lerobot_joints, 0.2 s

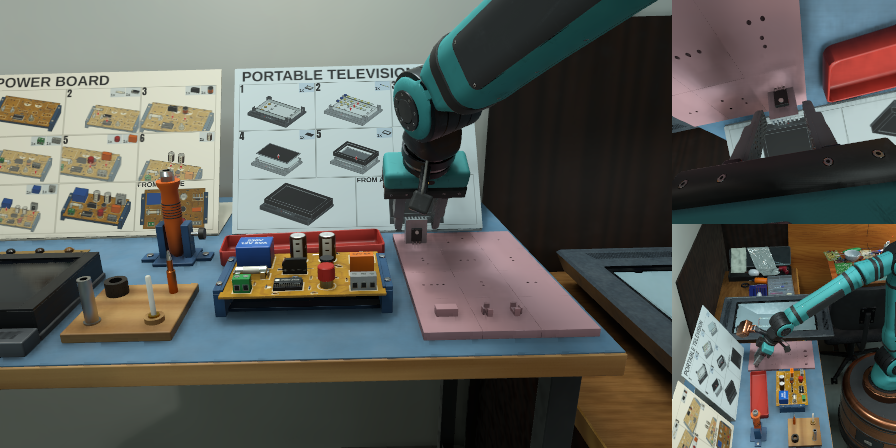R joints -10 2 113 -16 34 28, 759 84 37, 53 -7 -85, 13 99 0, 44. Camera 59 294 283, 94 -12 -33, -13 -99 -2
{"j1.pos": -9.7, "j2.pos": 2.5, "j3.pos": 112.9, "j4.pos": -16.1, "j5.pos": 34.3, "j6.pos": 28.1, "grip.pos": 40}

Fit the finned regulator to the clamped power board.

{"j1.pos": -9.7, "j2.pos": 2.5, "j3.pos": 112.9, "j4.pos": -16.1, "j5.pos": 34.4, "j6.pos": 28.0, "grip.pos": 22}
